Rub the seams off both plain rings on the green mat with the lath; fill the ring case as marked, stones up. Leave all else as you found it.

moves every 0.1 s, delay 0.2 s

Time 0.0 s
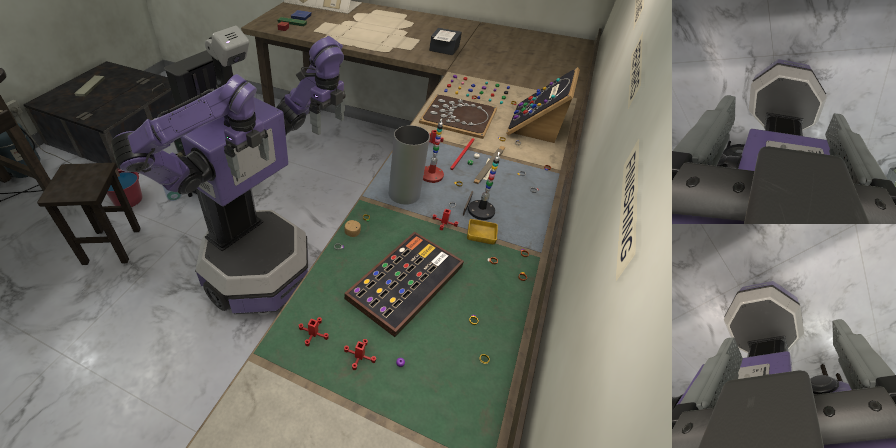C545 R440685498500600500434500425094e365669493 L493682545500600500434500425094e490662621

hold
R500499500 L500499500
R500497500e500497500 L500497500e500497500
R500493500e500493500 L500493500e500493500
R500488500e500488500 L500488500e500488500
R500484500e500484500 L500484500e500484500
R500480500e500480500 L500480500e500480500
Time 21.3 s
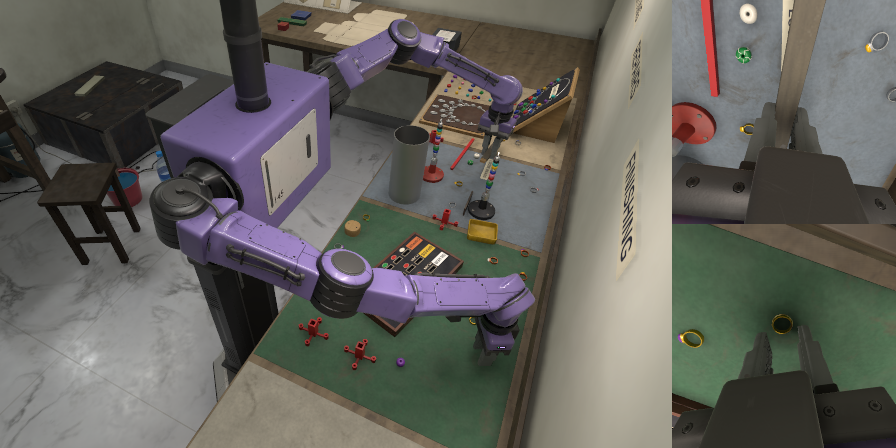C545 R580724375500600500503500400029e502642363 L620707541500600500582500442018e543621550

R500509500
R500504500
R500503500500500500471
hold
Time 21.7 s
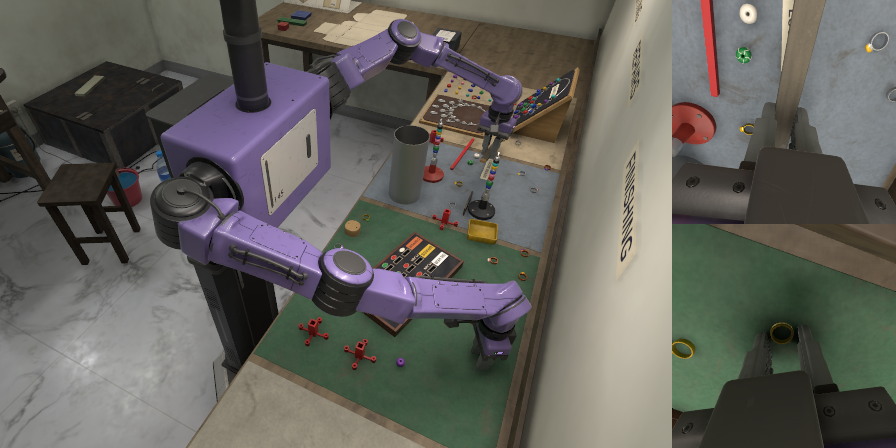C545 R580728375500600500503500400029e502644366 L620707541500600500582500442018e543621550

hold
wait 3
R500500500 L498500497
R500495500 L493500493
R500484500e498493489 L481501483
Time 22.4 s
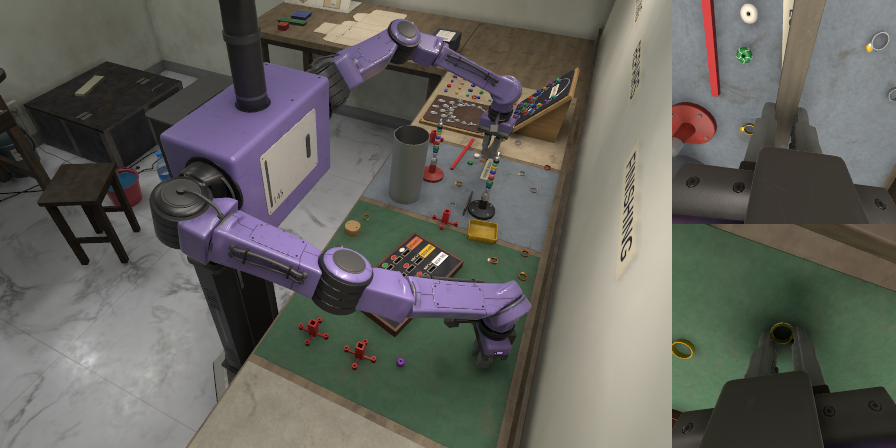C545 R580728375500600500503500400020e502645366 L620707541500600500582500442018e543621550

R499472499 L469501470500501500500
R496464499 L455500454
R492463497 L448499442500502500500
R484471494 L445499435
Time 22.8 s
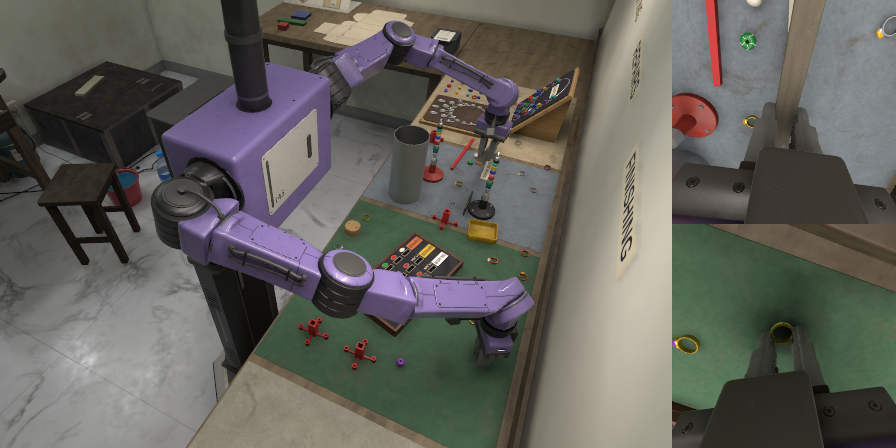C545 R581725375500600500503500400020e501643363 L615708537500600501582500442018e538624554

R476480490 L445500432
R467489487e479486459 L446500430499501500500
R462492485e474490458 L448500428499502501500
R459494484 L451500426499502501500
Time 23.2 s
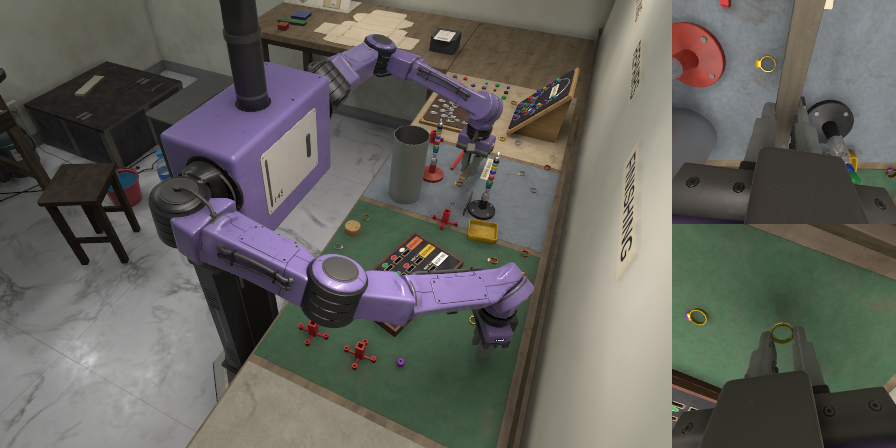C545 R576714374501600500503500400020e498635353 L598708517501600501581500441018e528634560

R458495484 L453501424
R458496484 L456502423500502501500
R458496484 L458502422
R458496483e467492471 L461502420499502501500e556450432
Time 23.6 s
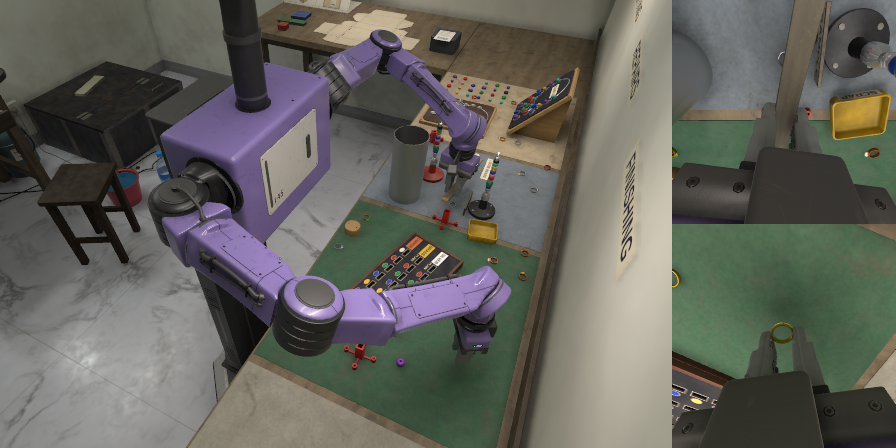C545 R563712369501600500503500400020e489631339 L582708493501600501580500439018e534628557

R458496483e466493473 L463502418e551462423
R458496484e465494475 L466503416499502501500e545473416
R458495484e464494478 L469503414e537482411
R458495484e463494479 L472503412499502501500e528490409
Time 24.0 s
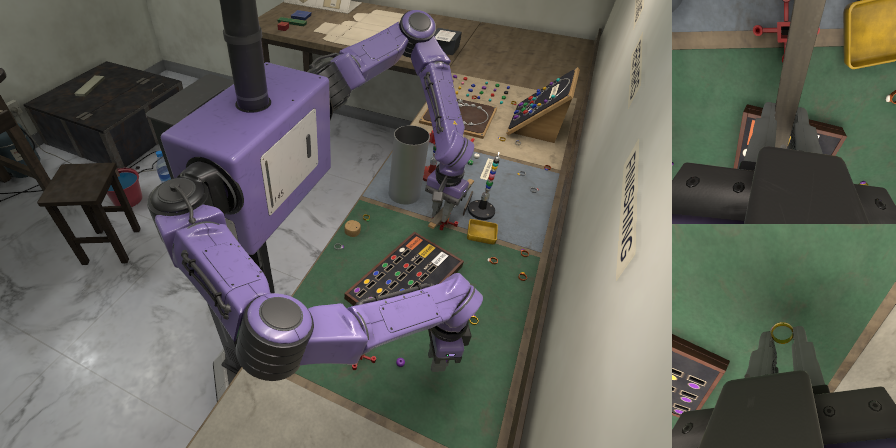C545 R550710364501600500503500400020e478628329 L569708467501600501578500438018e552610537

R458495484e462495481 L475502410e519497409
R458496484e461496483 L478502408498502501500e510503410
R458496484e460497485 L480502406e500503408
R459495484e459497487 L483503406498502501500e487496404
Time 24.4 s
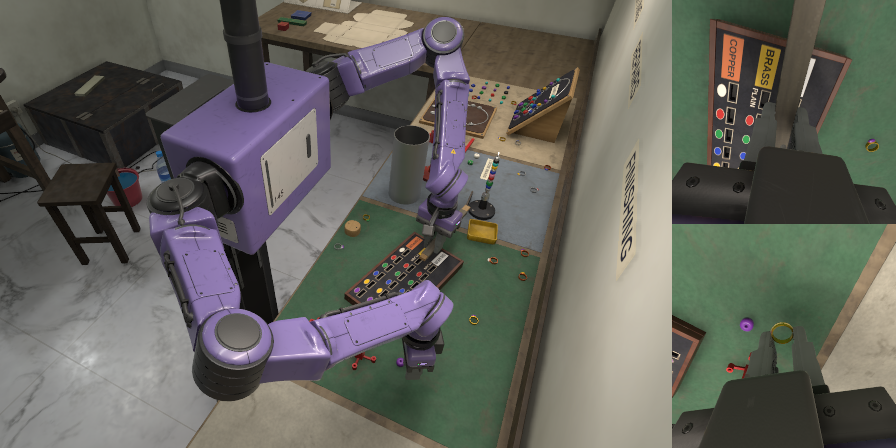C545 R536709358501600500503500400020e465626322 L560709439501600502577500437018e563605507

R459495485e457498489 L486504408e476495403
R459495484e456499491 L490509418e470498414
R458495484e454500493 L493514433499501500500e474511433
R458495485e453501496 L496522455
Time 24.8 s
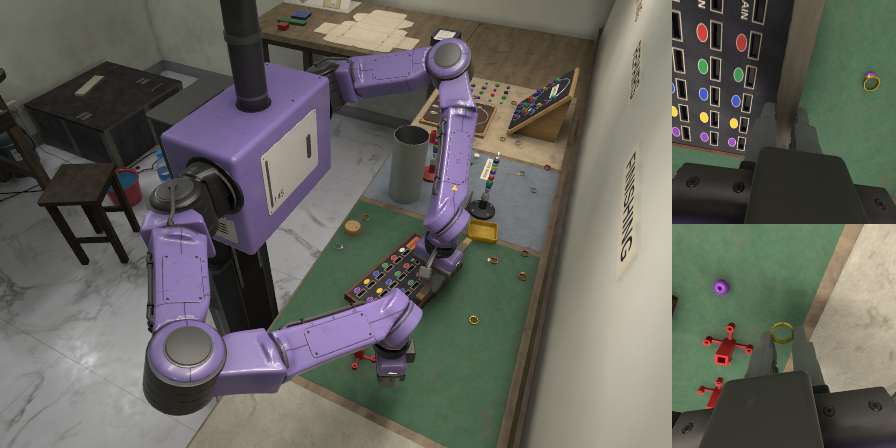C545 R522707353501600500503500400020e451625317 L555709410500600501576501435018e560605477

R459495486e451502498 L497528474
R460495486 L498531488
R460495486 L498532495
R464496486 L499529498
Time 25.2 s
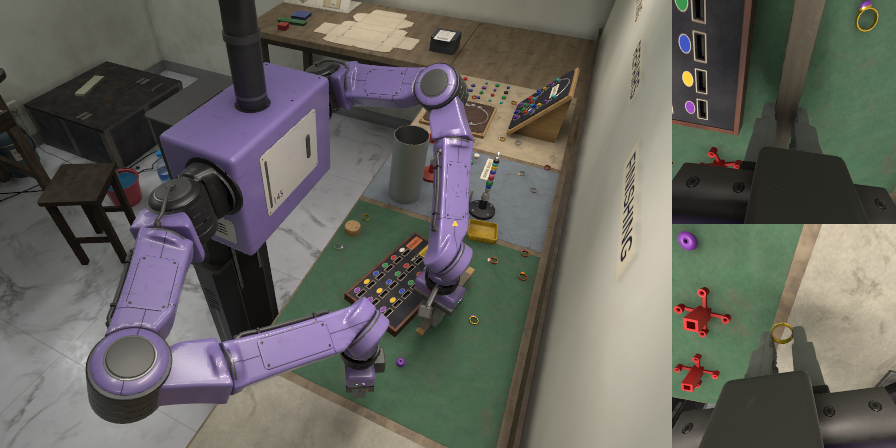C545 R508705348501600500503500400020e435625315 L554715392500600501576501435018e554610459

R469497488 L499525499
R479498492 L500517500
R487498495 L500511500
R494499498
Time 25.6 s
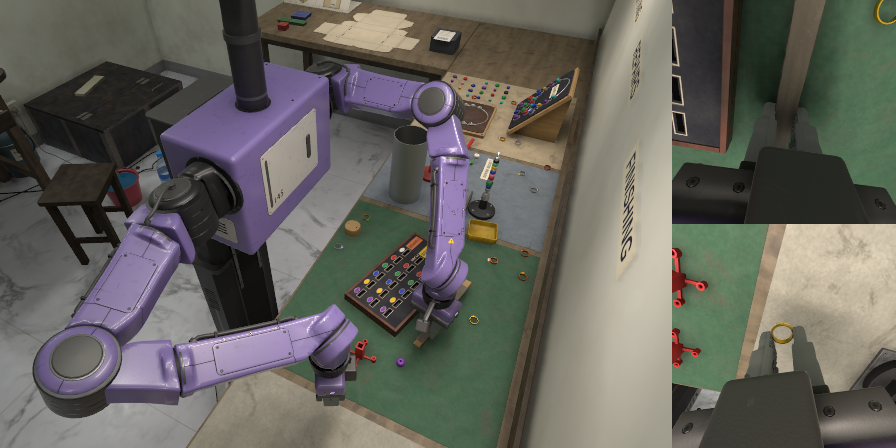C545 R496704343501600500503500400020e419626317 L553725391500600501576500435018e553616455

hold
hold
hold
R501500502501499500500 L500500500500500500524
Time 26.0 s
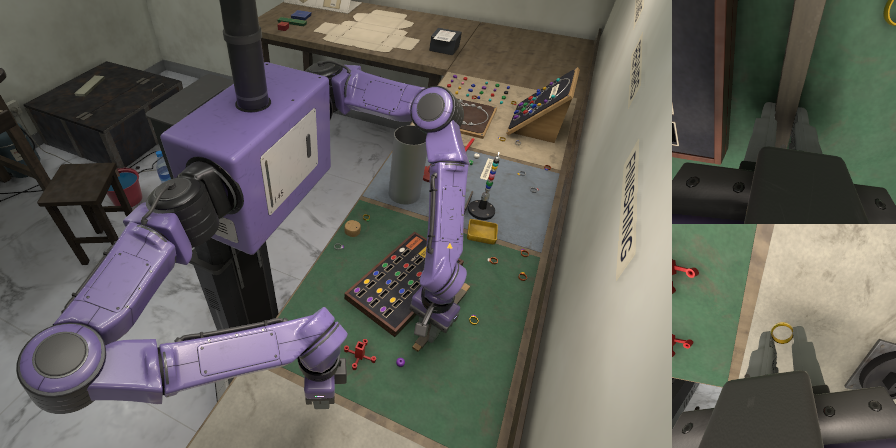C545 R493704342500600500503500400020e415627318 L553728391500600500576500435018e552618454

R504500505502497499500 L500499500
R511500513504493498500 L500494500
R518500521506489496500 L500488500
R527499530509484493500 L500477500499501500500e503485508
R533499537512481491500 L500468501499502501500e504479512
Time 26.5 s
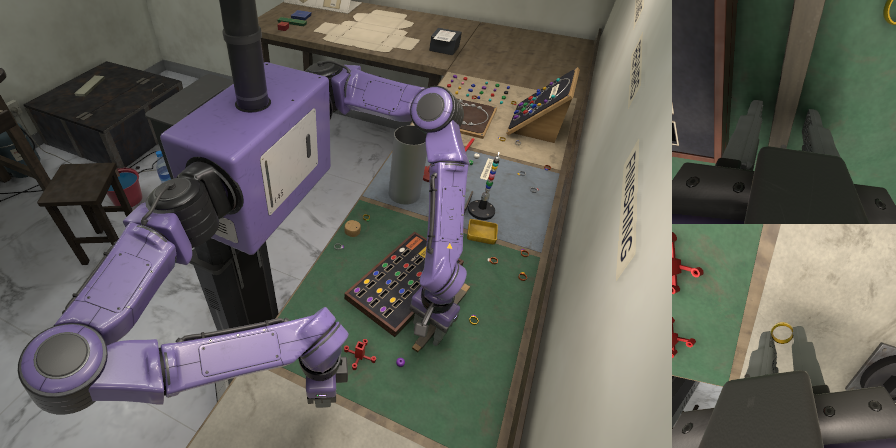C545 R494704344501600502506502400020e416626318 L553728391500600500576500435042e552618454

R537498542513479489500 L499464503496507502500e508477520
R538498544514478488500 L498465506493514503500e512479529
R539498545513478486500 L496469509487524505500e520487545
R539498545513478485500 L494472512481533506478e525497558
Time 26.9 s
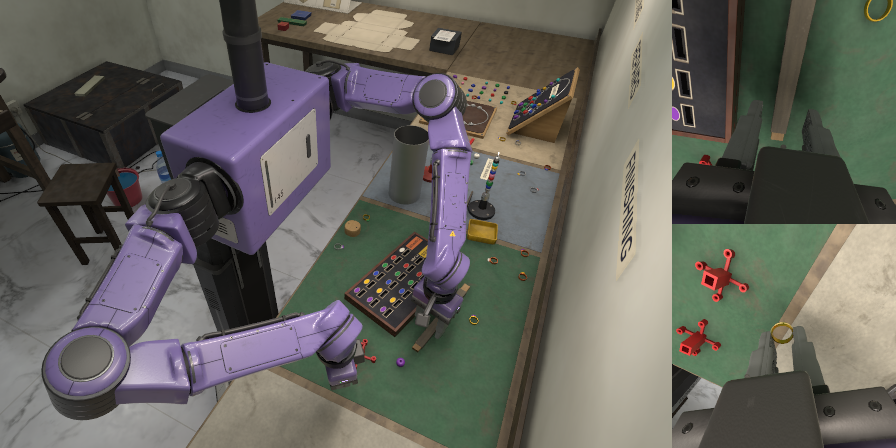C545 R504704354507599515526512404020e425626316 L553719391499600499574499432042e553611458

R539497545512478484500 L493474515475540504500e526505569
R539497545511478483500 L492474517472544502500e523515576
R539497545511479482500 L491474517469545499500e518525581
R538497544511480482500 L491473517467544496500e511533581
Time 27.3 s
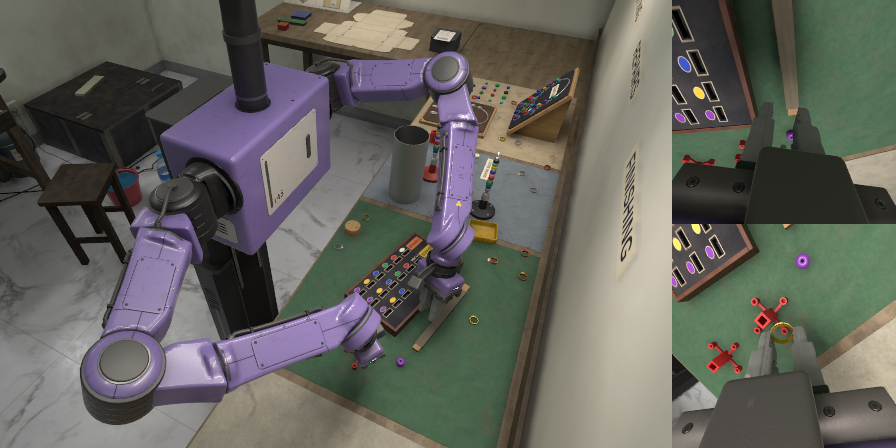C545 R516703369517593532552519417020e436627315 L551709395491598481548488413020e561609475

R539496543510480481500 L492473517466542493500e503537578
R538496543510481480500 L493473517466539491500
R536496541509483480500 L494478515469532491500
R533497537508485481500 L494483511474525491500
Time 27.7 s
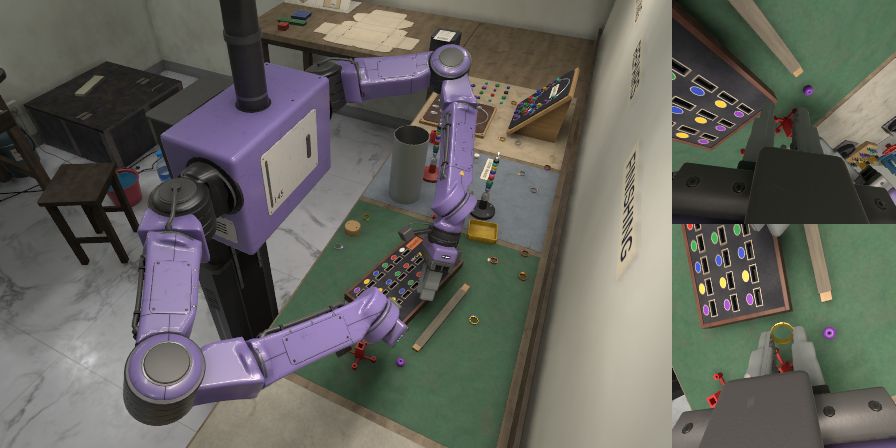C545 R529702383525585547573516434020e447631316 L548700400477586455501454411020e566617501

R526497528506489485500e518518508 L494494503483516494500
R518498519504492489500 L493503495490509496500
R510499510 L493510490
L493512488
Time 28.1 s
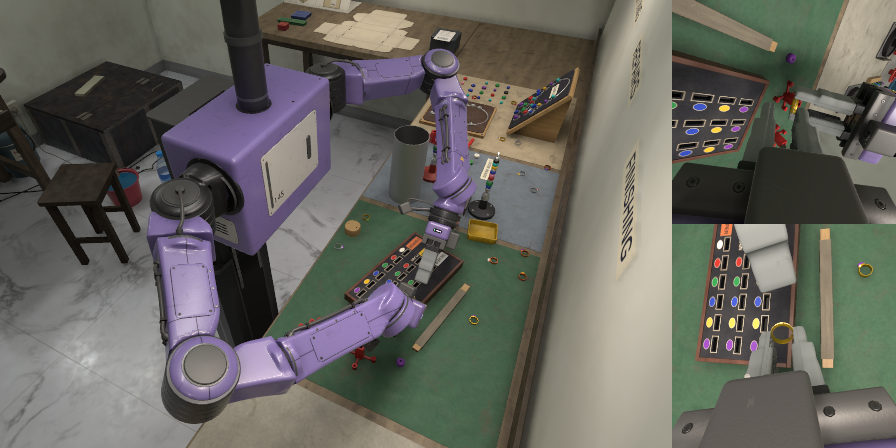C545 R541701396531574560586504450020e456637319 L547694404468572439470431434020e563627517

L495510491
hold
hold
L499501500500500500479
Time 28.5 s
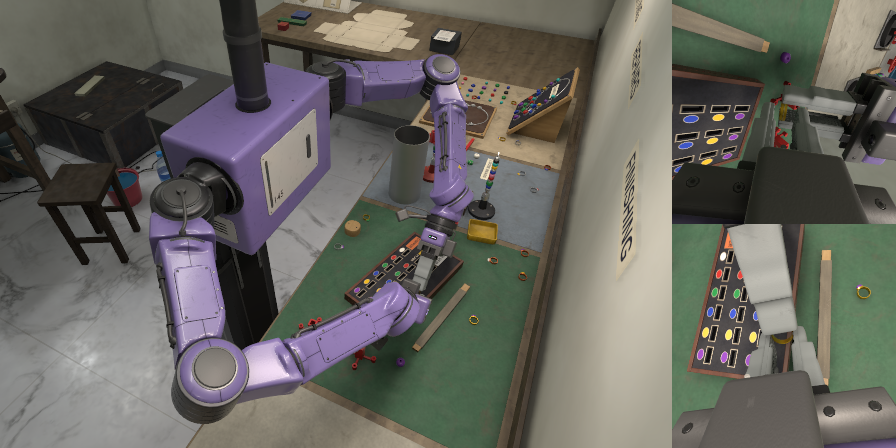C545 R543701398533571562588500453020e457639320 L544697401467571437466429438020e564629514

hold
hold
hold
hold
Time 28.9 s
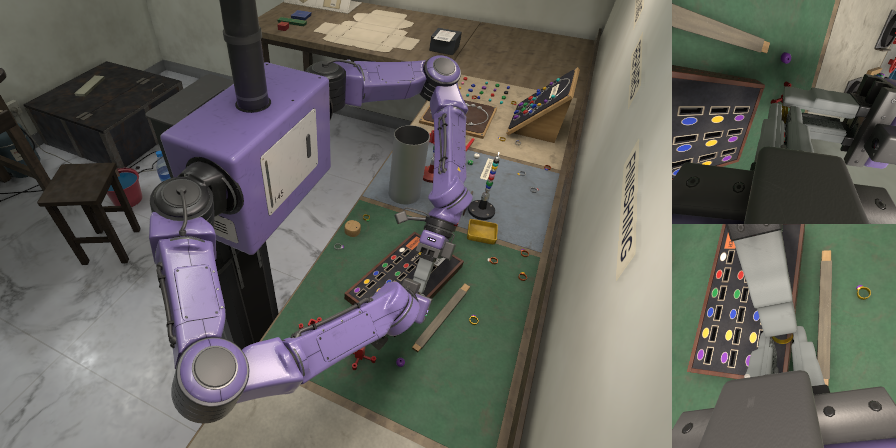C545 R543701399533571562588500453020e457639320 L544698401467571437467429438005e564629514

hold
R500500500500500499518
hold
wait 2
R498500497 L501497502
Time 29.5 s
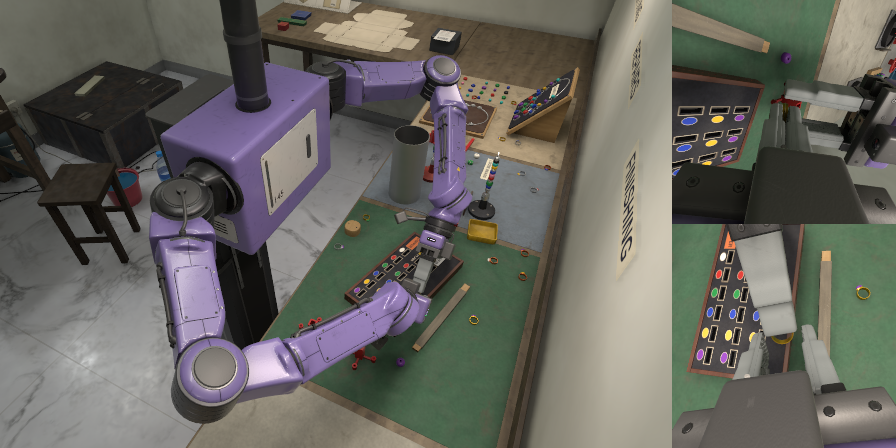C545 R543701399533571562588500453038e457639320 L544698401467571437466429438005e564629514

R495500492 L503493505e498500508
R494500488499500501500 L506492507501500499500e498498507
R495502486498501502500 L509494507504501497500e499495505
R500505487494503505507 L514501504509502491500
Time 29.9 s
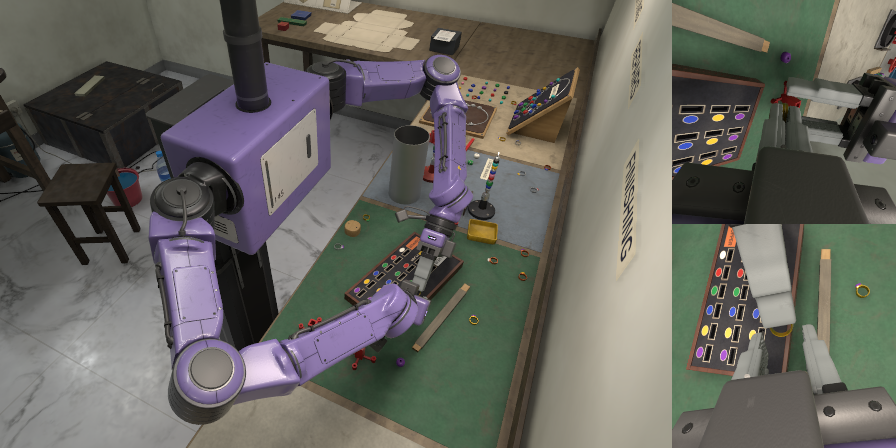C545 R542701397534571562588500453038e456639320 L545696401467571437467429438005e564629514

R506510487489506509500e516488503 L522511499516504484500
R511515487483508513500e530486508 L530520495523506478500
R514518486479510515500 L538526492528507474500
R515518485477511515500 L541526492531508472500
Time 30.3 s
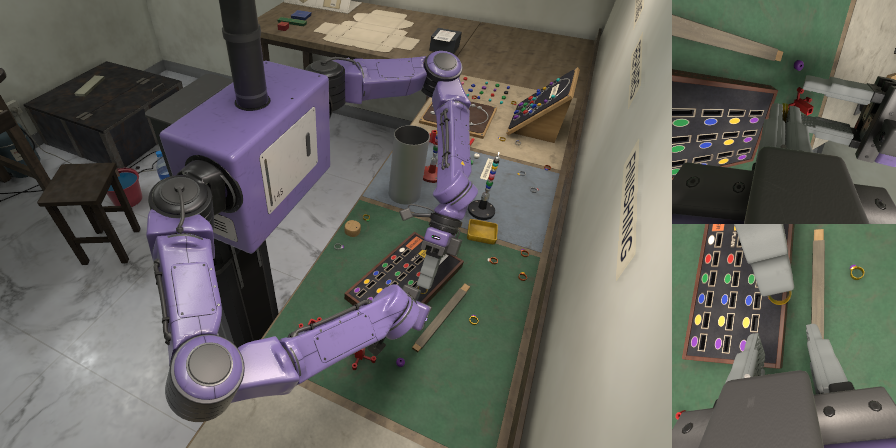C545 R542703393531578555586502449045e456636320 L549698403473581447457441432005e564626512

R514517485477511514500 L540524493531508473500
R512515487480510511500 L533520494526507478500
R509514491485508508500 L524517496519505484500
R505516495491505505500e518500512 L514518497512504490500
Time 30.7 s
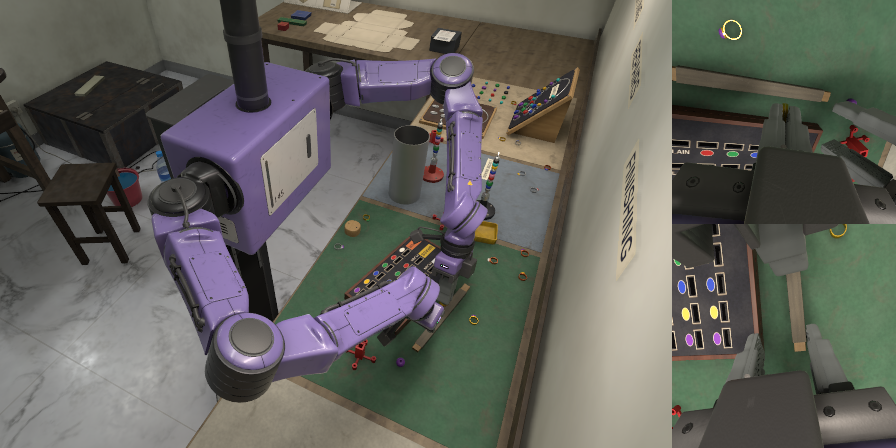C545 R547709388521593531579502439045e470630324 L562706400497598479439482423005e566618490

R502520498e509510507 L507521499
R500521499e506512505 L502521500
R500517500e503509503 L500516500
R500510500 L500510500
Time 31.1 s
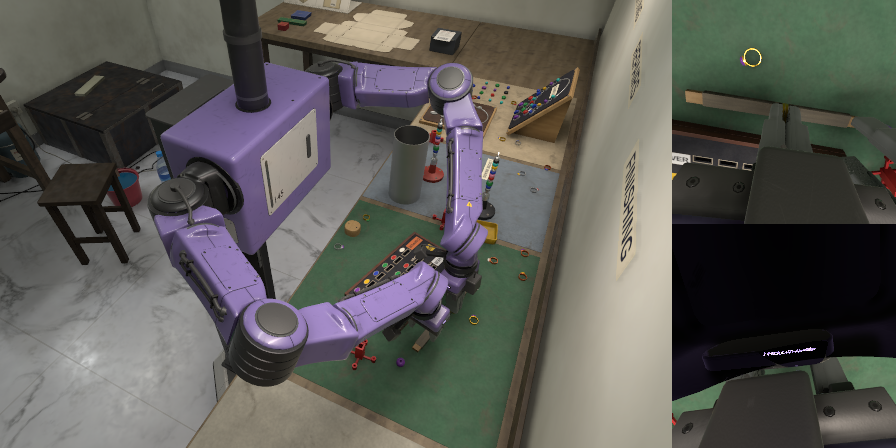C545 R549715386517597520575500434045e477629329 L567713399508599493434500425005e563617477

L500505500
hold
hold
R500500500
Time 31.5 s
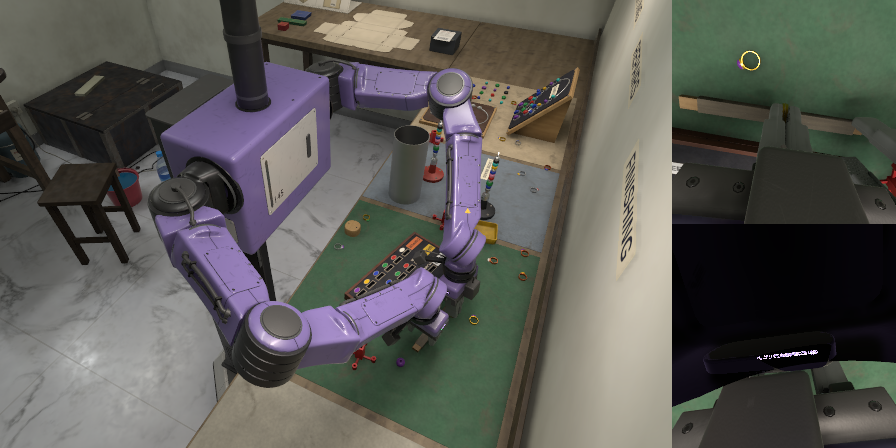C545 R549719386517597520575500434045e478631330 L567716399508599493434500425005e563619475

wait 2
R500501500 L499501501
R500502500 L499503501500499500500
R500507500500499500500 L499508501e500506498
R500512500 L500513500e500511497
R500518500 L500517500e500513498
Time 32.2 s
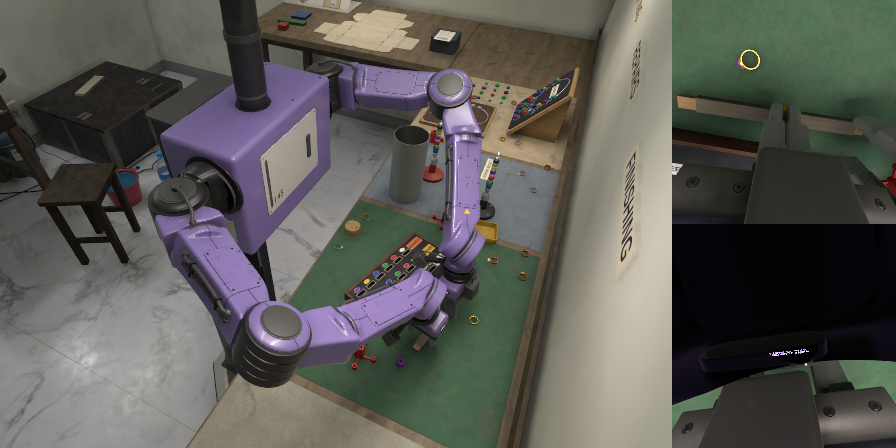C545 R549719386517597520575500434045e478632330 L567717399508599493434500424005e563620475

R500520500 L500518500
R500518500 L500515500
R500513500 L500511501
R500508500 L500506500
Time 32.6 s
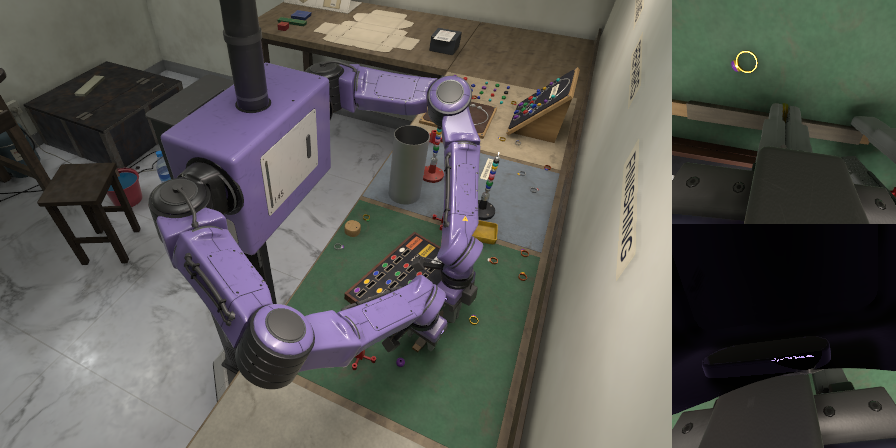C545 R549725386517597520576500435045e479634330 L567722399508599493435500424005e563623475

hold
hold
hold
R500500500500500500460
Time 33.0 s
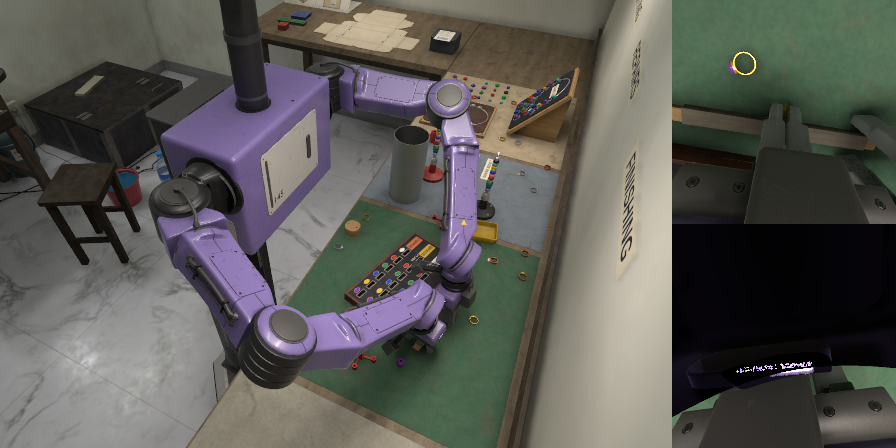C545 R549727386517597520576500435045e479636331 L567724399508599493435500424005e563625474

R500500500500500500460
R500500500500500500464
hold
hold
L498501502
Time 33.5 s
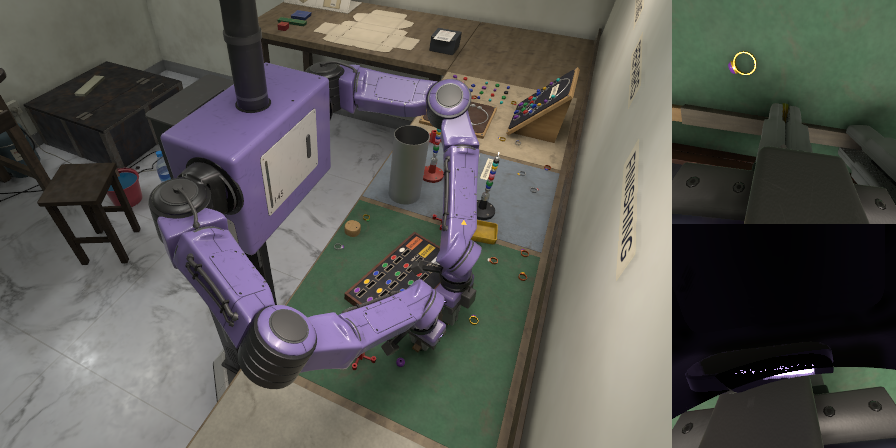C545 R549727386517597520576500435019e479636331 L567724399508599493435500424005e563625474

L496501503
hold
hold
L498501502
hold
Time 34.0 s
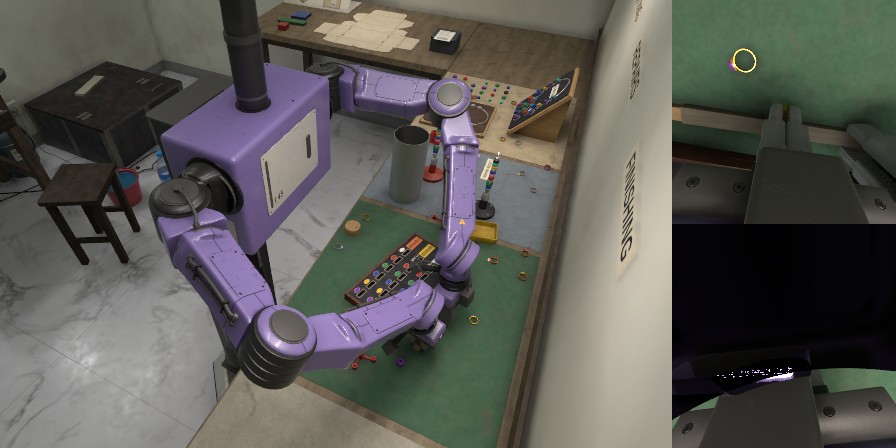C545 R549727386516597520576500435019e479636331 L566724399508599492435500424005e563624474

hold
L512501519
L526501537e508497532
L539501553e510497546
R501500500499501500500 L538501552e508500545
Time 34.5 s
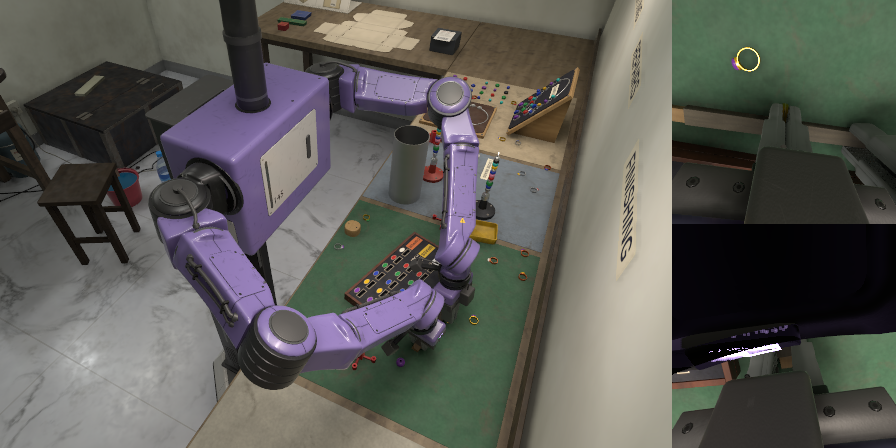C545 R549727386516597520577501436019e479636331 L568724402508599492435499424005e563624475

L516501523e503500518
R500500499 L488501487e498502486
L468501460502500500500e493502460
L462500452502500501500e491505456
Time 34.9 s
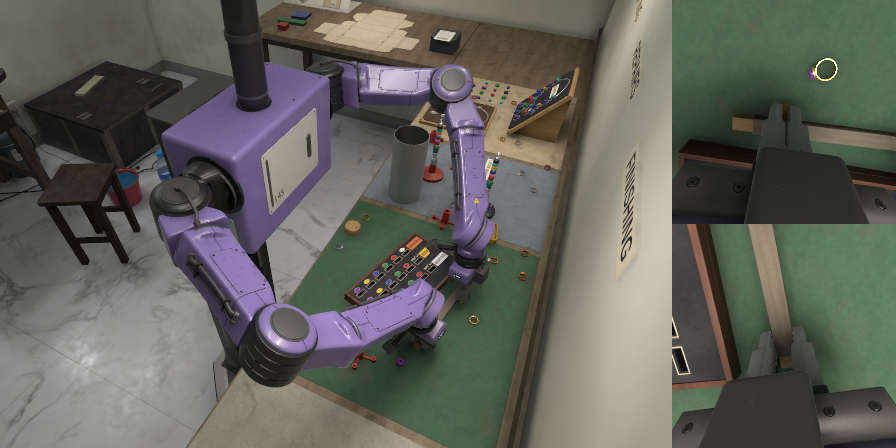C545 R549727387516597520577500436019e479636331 L578724415508599492435499424005e566623489

R501500498 L482500478502500502500e496505481
L509500513502500503500
L530500541502500504500
L535500548503499504500
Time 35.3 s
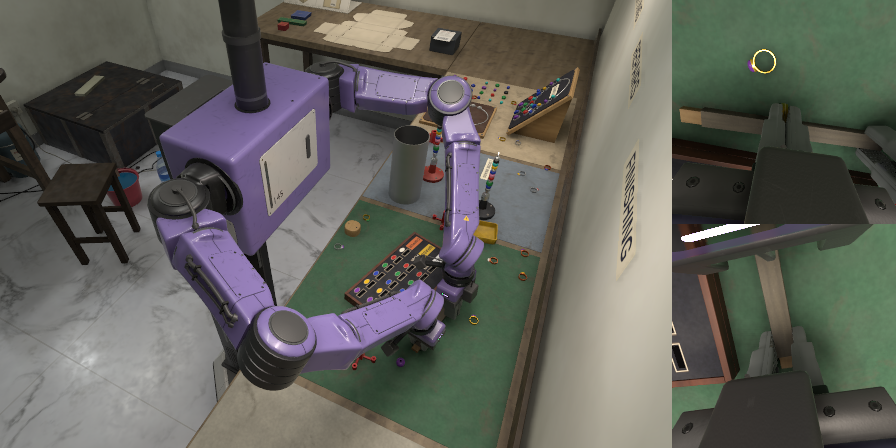C545 R549727386516597520577500436019e480636331 L569724403507600495435501424005e564624477

L514499521503500504500e503503513
L488499486504500504500e498506483
L467499458504500503500e492507459
L462499452504500503500e489506452
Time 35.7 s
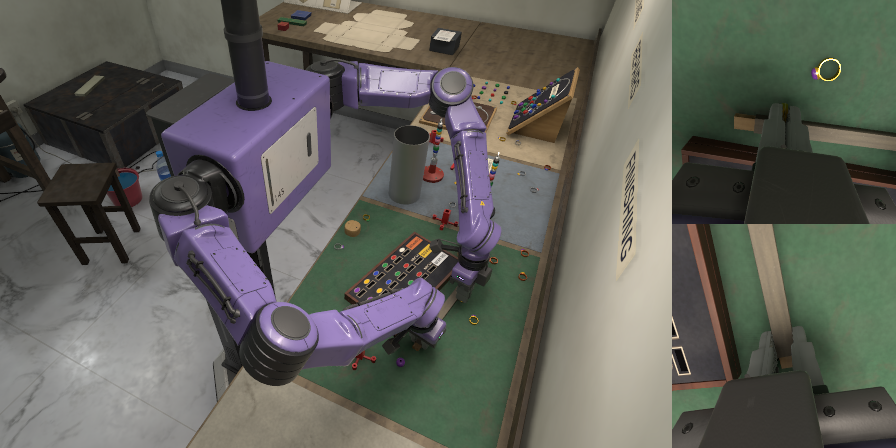C545 R549727387516597520577500436019e480636332 L578724415503600497435500424005e565624486

L483499479503500504500e494503477
L509499514503500504500e502503507
L530500541503500505500e508500530
L535501548503500504500e508501533
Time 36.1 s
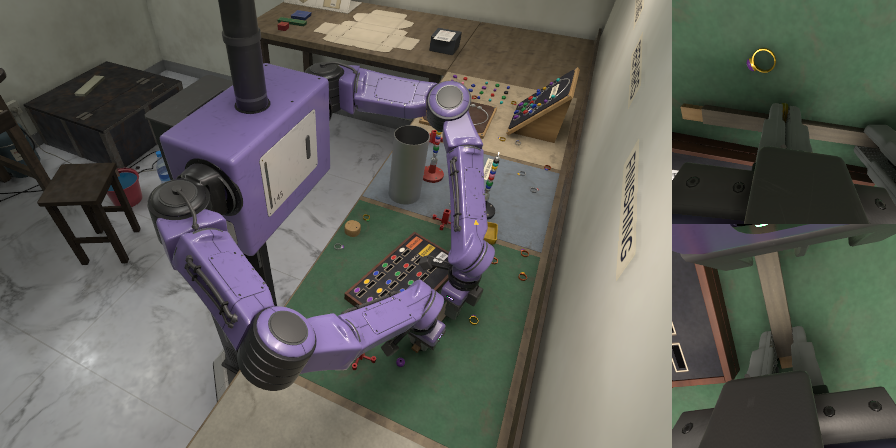C545 R548727386516597520577500436019e479636331 L569724403499600502435501424005e563626474

L514501521503500504500e503502511
Re500499500 L488500486504500504500e496505482
L467500458504500503500e489507458
L462500451504500503500e486510455
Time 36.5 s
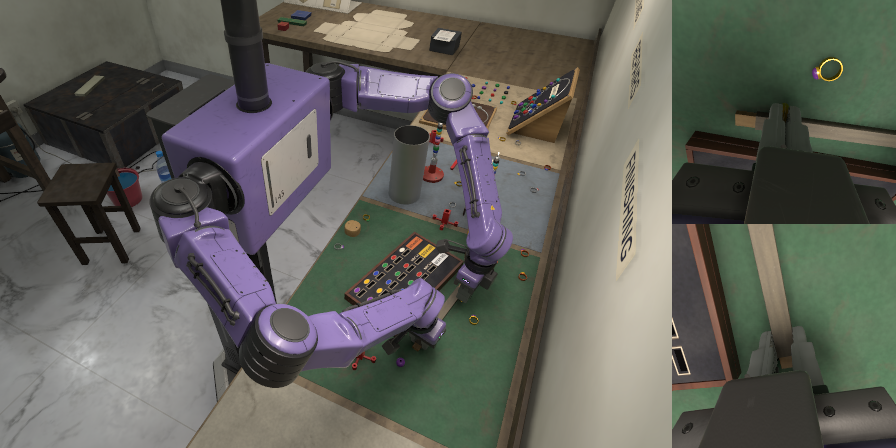C545 R549727387516597520577500436019e479636331 L578724415494600504435500424005e565626483

L482500478503500503500e493508478
L509500514503500504500
L530500541502500505500
L535500548503500505500
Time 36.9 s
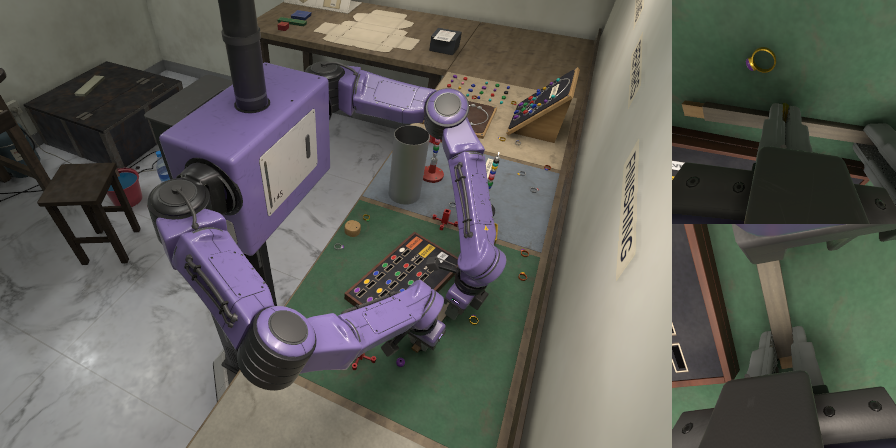C545 R549727386516597520577500436019e480636331 L569724403491599509435501424005e562629471

L514500520503500504500
L488500485504500503500e494507480
L467500458504500503500e487511460
L462500452504500504500
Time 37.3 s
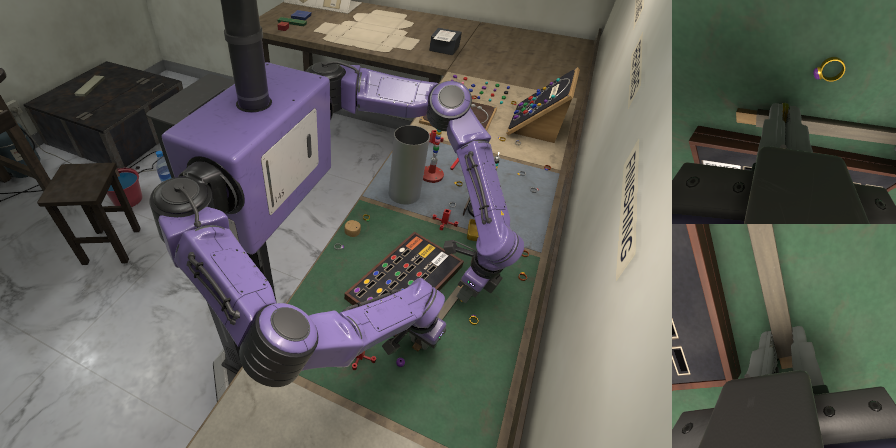C545 R549727387516597520577500436019e480636331 L578724415486598511435499424005e564629479

L482500479503500504500
L509499513503500504500
L530500540502500504500e509500525
L535500547503500504500e510503527
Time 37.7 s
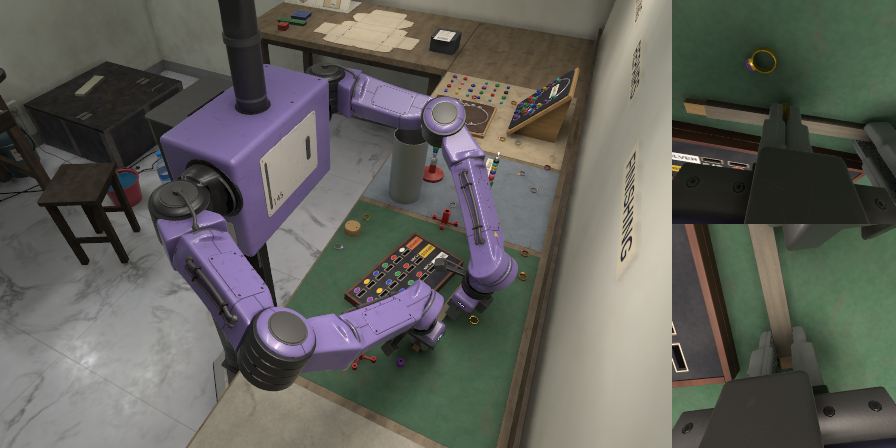C545 R548727386516597520577500436019e479636331 L569724404482597516435501424005e560632467

L514501520503500504500
L487501486504500504500
L466501459504501503500
L461501452504500503500
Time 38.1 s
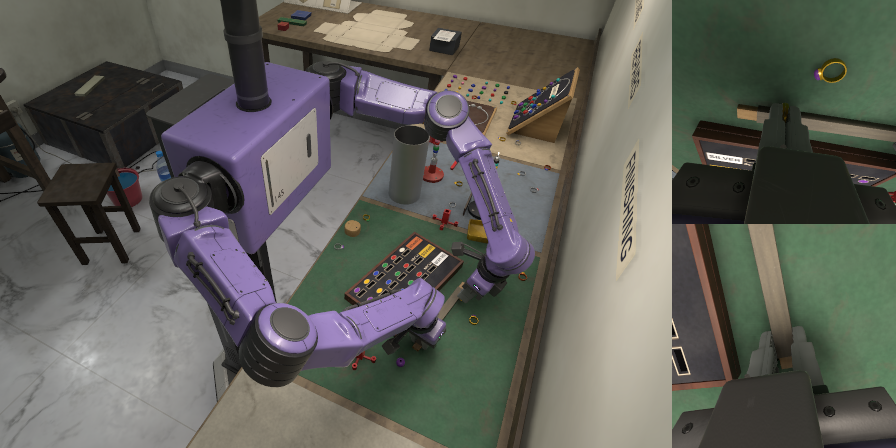C545 R549727387517597520577500436019e480636331 L578723415478596518435499424005e562632474

L482501478502500503500e489510479
L508501513501500502500e503503507
L530501540e514499530
L538501550e516498534
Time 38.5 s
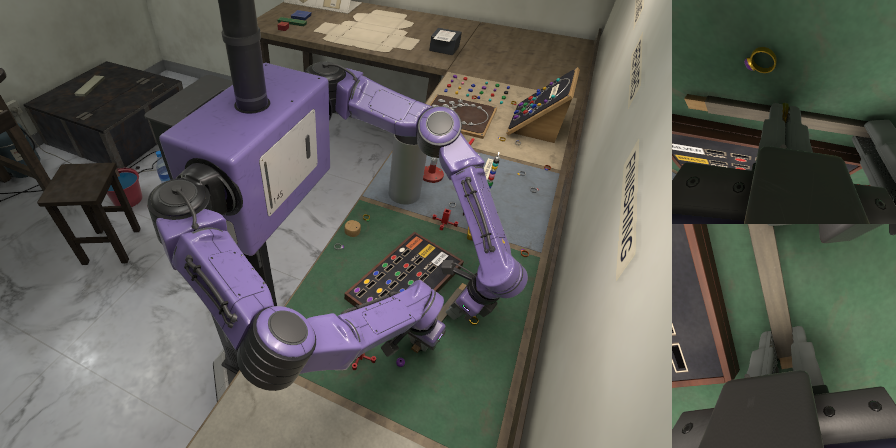C545 R549727386516597520577500436019e479636331 L569723403475594522435501424005e557635462

L529499533
L515496511
L495494493499500498500
L478493486497500495500
